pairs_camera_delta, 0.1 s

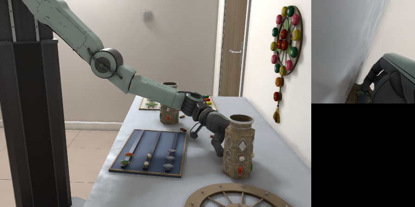R 236 163 865, -7 61 -79, 100 3 -7, 2, tips 22 41 129, 25 69 131, 8 54 76, -14 51 68. Camera 431, 1 -96 -29

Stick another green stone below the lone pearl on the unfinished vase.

position x=-1 y=+0 z=-1 grip=+1 thumb thumb_x=+0 thumb_y=-1 thumb_z=+0 index index_x=+0 index_y=+1 index_z=+0 middle middle_x=+0 middle_y=+0 middle_z=+0 ring ring_x=+0 ring_y=+0 ring_z=+0
